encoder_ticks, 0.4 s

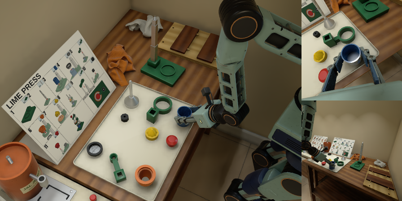R joints -38 56 6 139 43 -57 9, 408 160 54, 68 -8 -73, -12 -99 0, 56. Torso joints 416. Base. Camera 34 836 1100, 39 -48 -78, -77 -64 1
1621,2686,2118,3628,2532,1395,2154,56,416,0,0,2048

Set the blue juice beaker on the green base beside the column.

1643,2602,2103,3649,2548,1453,2115,52,416,0,0,2048
